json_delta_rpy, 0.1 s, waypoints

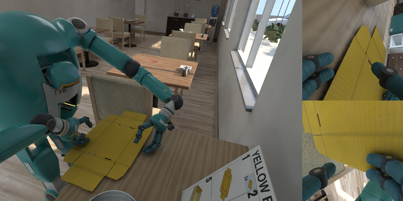R 220 -18 34, 8 73 -67, -9 -67 -74, 40, tips 0 -31 145, 12 26 146, -12 25 146. L 478 -13 47, -35 -78 -52, -55 -28 79, 49, tips 0 34 146, 12 -33 146, -12 -32 146. Base. Camera 647 -528 553, -24 84 -48, 95 31 6

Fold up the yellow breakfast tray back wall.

{"right": {"position": {"x": -3.1, "y": -2.1, "z": -11.0}, "rotation": {"roll": -0.3, "pitch": 0.3, "yaw": -1.3}, "grip": 0.27, "thumb": {"thumb_x": 0.0, "thumb_y": 3.5, "thumb_z": 0.0}, "index": {"index_x": 0.0, "index_y": -3.4, "index_z": 0.0}, "middle": {"middle_x": 0.0, "middle_y": -2.8, "middle_z": 0.0}}, "left": {"position": {"x": 1.0, "y": -0.4, "z": 0.4}, "rotation": {"roll": 0.0, "pitch": 0.1, "yaw": 0.1}, "thumb": {"thumb_x": 0.0, "thumb_y": 0.3, "thumb_z": 0.0}, "index": {"index_x": 0.0, "index_y": -0.5, "index_z": 0.2}, "middle": {"middle_x": 0.0, "middle_y": -0.8, "middle_z": 0.1}}, "base": {"forward": 0.4, "left": -0.2, "turn_left": 0.0}}
